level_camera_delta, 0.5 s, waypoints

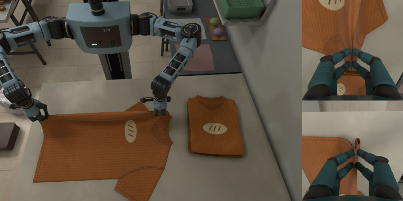R -551 892 437, 0 100 0, -6 0 100, 0, tips 18 -1 130, 19 16 130, -19 13 131, -19 -3 131. L 43 892 473, 0 100 0, -6 0 100, 1, tips 19 6 131, 19 -11 131, -19 -12 132, -19 5 132. Base. Camera 1023, 0 86 51, 100 0 0

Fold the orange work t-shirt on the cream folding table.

R500481485499500500499t500527479i500459471m500457467r500540464 L501480485499500501499t500471479i500544465m500544464r500457461 B500500500
